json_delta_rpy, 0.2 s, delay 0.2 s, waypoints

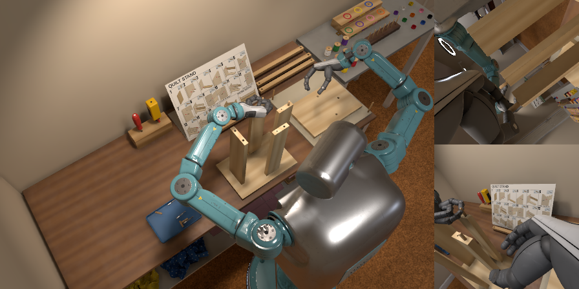R 426 -291 1191, -37 72 -58, 93 26 -27, 38, tips 15 20 124, 21 74 125, 4 73 125. L 497 -103 1204, 51 -84 -19, 86 51 6, 0, tips 19 -37 106, 19 -53 108, 6 -45 62. Base. Camera -164 540 2397, 43 -27 -86, -57 -82 -2

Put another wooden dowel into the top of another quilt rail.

{"right": {"position": {"x": -0.1, "y": -0.2, "z": 0.2}, "thumb": {"thumb_x": 0.1, "thumb_y": -0.7, "thumb_z": 0.0}}, "left": {"position": {"x": -0.9, "y": 0.9, "z": -6.8}, "thumb": {"thumb_x": 1.5, "thumb_y": -10.1, "thumb_z": -5.1}, "index": {"index_x": 1.4, "index_y": 10.7, "index_z": -6.9}, "middle": {"middle_x": 0.0, "middle_y": 0.0, "middle_z": -0.1}}, "base": {"forward": -0.1, "left": 0.0, "turn_left": 0.0}}
